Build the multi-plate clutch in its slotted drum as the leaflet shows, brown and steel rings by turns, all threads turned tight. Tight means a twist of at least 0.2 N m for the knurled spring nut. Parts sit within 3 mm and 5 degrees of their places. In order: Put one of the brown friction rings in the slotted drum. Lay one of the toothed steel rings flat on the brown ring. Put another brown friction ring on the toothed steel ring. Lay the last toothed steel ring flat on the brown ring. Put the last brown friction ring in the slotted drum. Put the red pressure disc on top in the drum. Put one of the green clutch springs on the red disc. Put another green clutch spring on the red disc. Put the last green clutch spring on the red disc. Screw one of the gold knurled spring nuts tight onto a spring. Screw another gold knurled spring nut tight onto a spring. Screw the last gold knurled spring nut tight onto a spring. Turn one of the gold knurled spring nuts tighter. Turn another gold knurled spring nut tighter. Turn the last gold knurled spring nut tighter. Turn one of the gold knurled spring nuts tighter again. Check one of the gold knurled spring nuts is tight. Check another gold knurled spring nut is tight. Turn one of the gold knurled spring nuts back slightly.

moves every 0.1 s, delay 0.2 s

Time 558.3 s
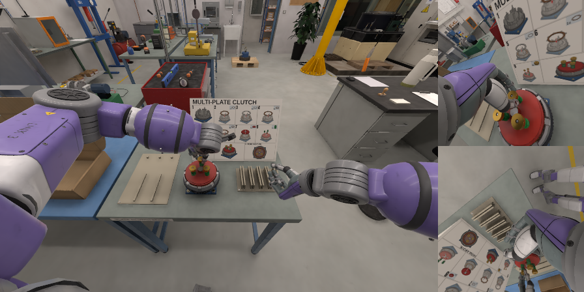C545 R546606328463532587497593464014t514523624i524550625m507552625r490543556e617542254 L481616353500600500555500416018t517470624i524437625m506437625r490460560e425543320 E514545

L501499500500517500500t499473490i498515495m500512495r500499498
L501499499500518499500t498471488i498517494m500513494
L502499500500518499500r500499499
L502499500500518500500t495472488r500499500e487493494
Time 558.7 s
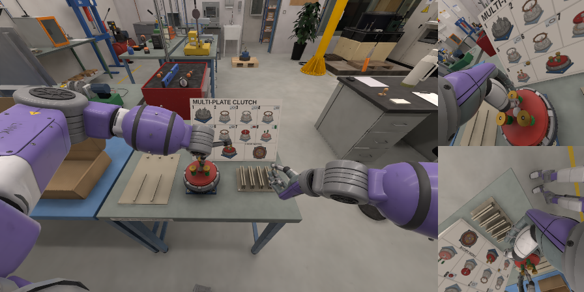C545 R546606328463533587497593464014t514523624i524550625m507552625r490543556e617542254 L481616353499600500533500406017t519469624i523437625m506438625r490458557e419542318 E514545

L502499500500518500500
L502499499500518500500
L502499499500519499500t491472488
L502499499500515499500
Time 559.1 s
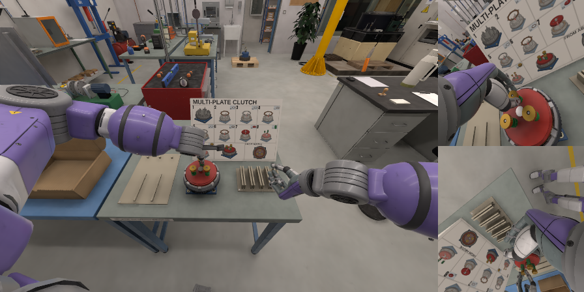C545 R546606328463533587497593464014t514523624i524550625m507552625r490543556e617542254 L481616353499600500509500400016t522468624i525437625m505439624r490457556e414540315 E514545

Lt490473488i497514495m500515493
L499499499499502500500
hold
Lt489473488
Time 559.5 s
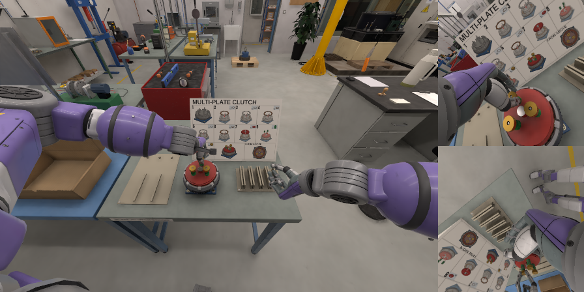C545 R546606328463533587497593464014t514523624i524550625m507552625r490543556e617542254 L481616353500600501490501400015t521468623i524439625m506437625r490457556e410539312 E514545

hold
L499499499500504500500t488473488
L499500499500509500500
L498499499500513500500t487473488i498513495
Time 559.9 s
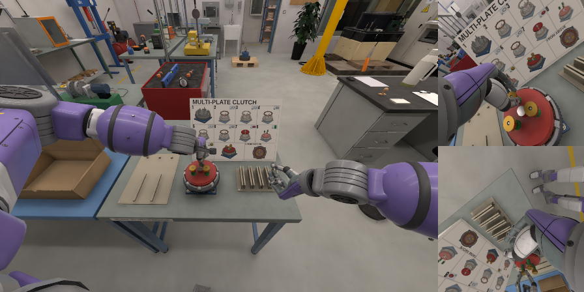C545 R546606328463533587497593464014t514523624i524550625m507552625r490543556e617542254 L481616353500600500490500401015t521468624i524439625m506437625r490457556e410539312 E514545

L498499499499515500500e491493494
L495500500499515501500t488475488i498508497m499517492
L494500500500514500500
L494500501500514500500t488476488i499505498m499518492
